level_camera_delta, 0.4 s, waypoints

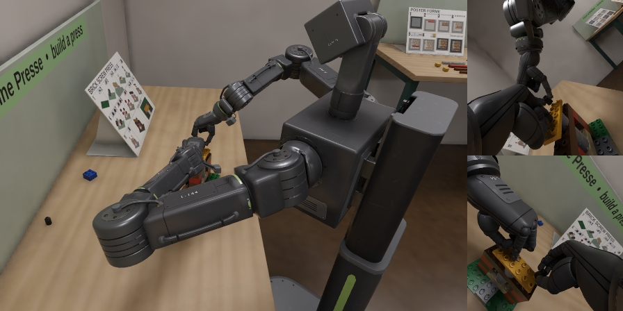R -55 581 926, -2 100 2, -99 -2 13, 8, tips 13 30 104, 19 50 105, 5 51 105, -9 36 47, -18 35 43. L -65 597 869, 1 84 54, -2 54 -84, 0, tips 17 -37 67, 15 -40 105, 5 -37 63, -9 -33 56, -19 -33 50. Base. Camera 737, 4 56 83, 100 -8 0

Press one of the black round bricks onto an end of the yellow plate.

R500501500500499500492t501513495i499494498m500494497r500500500l500500500 L500507500499499499500t500500500i499499500m500500501r500500501l500500500 B500500500
